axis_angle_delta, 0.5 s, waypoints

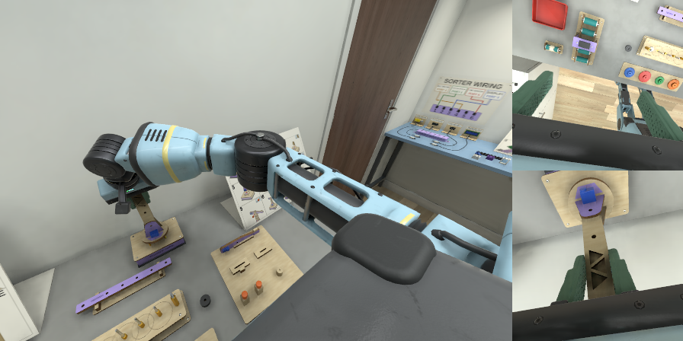R 636 -11 193, 37 -1 -93, 2 100 0, 29. L 373 400 418, 0 0 -100, 0 -100 0, 110. Base. Head -37 35. Camera 115 -53 579, 66 -49 -57, -60 -80 0

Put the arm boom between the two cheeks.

right position: -0.9 0.0 -0.6; rotation: 0.01 -1.00 0.00 5.9; gripper: 0.0
left position: 0.0 0.0 0.0
base: 0.0 0.0 0.0
